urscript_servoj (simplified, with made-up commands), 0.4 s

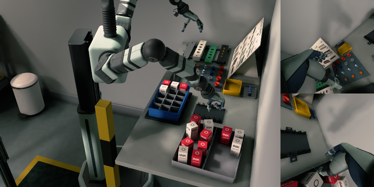R joints 133 25 18 101 12 1 -34, 578 -205 131, 0 0 -100, 96 28 0, 26, tips 13 12 105, 12 66 106, 5 37 62, -8 34 56. L joints 170 36 34 117 51 -19 -19, 469 227 345, 0 0 -100, -100 0 0, 81, tips 13 10 103, 18 -89 104, 3 -89 105, -11 -90 102. Torso joints 762. Base. Camera 359 -1401 1076, -10 81 -58, 99 10 -3
right: servoj([2.3228, 0.4287, 0.3209, 1.7693, 0.2095, 0.0148, -0.5927])
right: rq_move(172)
right: set_thumb([0.013, 0.012, 0.105])
right: set_index([0.012, 0.066, 0.106])
right: set_middle([0.005, 0.037, 0.062])
right: set_ring([-0.008, 0.034, 0.056])
left: servoj([2.9669, 0.6230, 0.5989, 2.0423, 0.8983, -0.3251, -0.3363])
left: rq_move(0)
left: set_thumb([0.013, 0.010, 0.103])
left: set_index([0.018, -0.089, 0.104])
left: set_middle([0.003, -0.089, 0.105])
left: set_ring([-0.011, -0.090, 0.102])
set_torso([0.762])
set_base([0.000, 0.000, 0.0000])

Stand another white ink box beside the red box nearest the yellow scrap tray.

right: servoj([2.2567, 0.4471, 0.2801, 1.5533, 0.3038, -0.0465, -0.4310])
right: rq_move(173)
right: set_index([0.012, 0.065, 0.106])
right: set_middle([0.005, 0.037, 0.063])
set_base([0.000, 0.000, -0.0001])
